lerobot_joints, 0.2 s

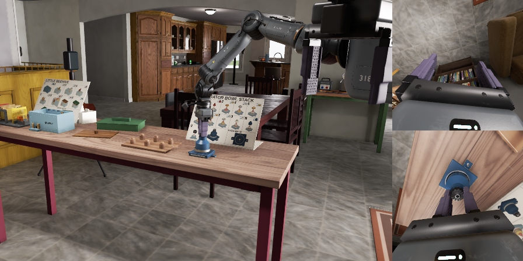R joints 7 110 -71 82 -28 26 -79, 153 -764 107, 0 0 -100, -31 -95 0, 29. L joints 125 0 -138 50 -81 56 128, 623 150 436, 0 0 -100, 0 100 0, 94. Torso joints 665. Base. Camera 1077 401 487, -59 -77 -24, -80 60 2
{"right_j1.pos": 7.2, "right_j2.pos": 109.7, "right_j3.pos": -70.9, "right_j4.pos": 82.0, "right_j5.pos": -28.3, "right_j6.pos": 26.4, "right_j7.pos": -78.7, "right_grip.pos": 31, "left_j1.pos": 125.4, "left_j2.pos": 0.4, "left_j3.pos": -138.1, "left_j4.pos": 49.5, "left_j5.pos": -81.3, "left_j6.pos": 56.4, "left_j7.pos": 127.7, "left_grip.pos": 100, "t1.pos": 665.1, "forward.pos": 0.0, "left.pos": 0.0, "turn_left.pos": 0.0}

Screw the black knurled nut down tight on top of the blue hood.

{"right_j1.pos": 13.4, "right_j2.pos": 108.8, "right_j3.pos": -73.4, "right_j4.pos": 81.5, "right_j5.pos": -32.5, "right_j6.pos": 25.3, "right_j7.pos": -54.5, "right_grip.pos": 23, "left_j1.pos": 125.4, "left_j2.pos": 0.4, "left_j3.pos": -138.1, "left_j4.pos": 49.5, "left_j5.pos": -81.3, "left_j6.pos": 56.4, "left_j7.pos": 127.7, "left_grip.pos": 100, "t1.pos": 665.1, "forward.pos": 0.1, "left.pos": -0.2, "turn_left.pos": 0.0}
